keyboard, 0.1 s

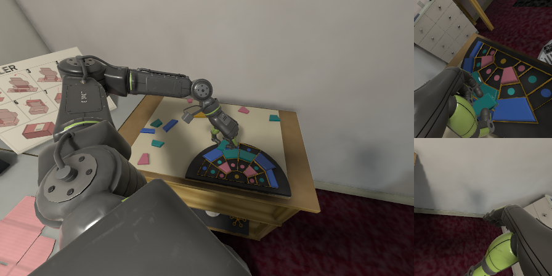R 496 280 135, 0 100 0, 70 0 72, 96, tips 15 -12 123, 21 106 124, 4 106 125, -13 107 122, -28 104 102. L 62 470 371, 0 100 1, -86 0 50, 12, tips 17 -28 107, 18 -64 108, 7 -45 63, -10 -42 56, -22 -42 51. Base. Head 44 49. Camera 537, 0 75 66, 100 0 0

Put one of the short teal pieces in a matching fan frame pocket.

L> a4 f1 s11 e6 x12
